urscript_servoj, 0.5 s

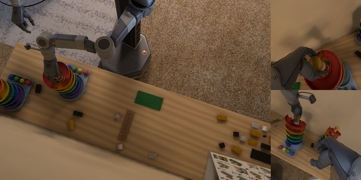R joints 97 98 -92 107 116 -46 -7, 430 -335 1091, 2 27 -96, 97 23 8, 23, tips 15 21 124, 15 73 125, 6 44 74, -10 40 66, -22 39 60. L joints -11 93 -93 56 56 -90 92, 595 -73 1060, 0 0 -100, -90 -44 0, 48, tips 15 -15 124, 24 -78 125, 6 -78 125, -10 -40 66, -21 -39 59. Torso joints 639. Base. Camera 674 507 2250, -19 -11 -98, -49 87 0
servoj([1.6856, 1.7039, -1.5985, 1.8739, 2.0297, -0.7950, -0.1215]) # right
rq_move(195) # right
set_thumb([0.015, 0.021, 0.124]) # right
set_index([0.015, 0.073, 0.125]) # right
set_middle([0.006, 0.044, 0.074]) # right
set_ring([-0.010, 0.040, 0.066]) # right
set_little([-0.022, 0.039, 0.060]) # right
servoj([-0.1835, 1.6158, -1.6203, 0.9704, 0.9853, -1.5751, 1.6099]) # left
rq_move(128) # left
set_thumb([0.015, -0.015, 0.124]) # left
set_index([0.024, -0.078, 0.125]) # left
set_middle([0.006, -0.078, 0.125]) # left
set_ring([-0.010, -0.040, 0.066]) # left
set_little([-0.021, -0.039, 0.059]) # left
set_torso([0.639])
set_base([0.000, 0.000, 0.0000])

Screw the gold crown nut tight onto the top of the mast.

servoj([1.6853, 1.7063, -1.5975, 1.8769, 2.0293, -0.7936, -0.1177]) # right
set_thumb([0.015, 0.020, 0.124]) # right
set_little([-0.021, 0.039, 0.060]) # right
servoj([-0.5106, 1.5977, -1.6312, 0.3806, 1.0267, -1.8128, 1.8944]) # left
set_thumb([0.016, -0.015, 0.124]) # left
set_little([-0.021, -0.040, 0.059]) # left
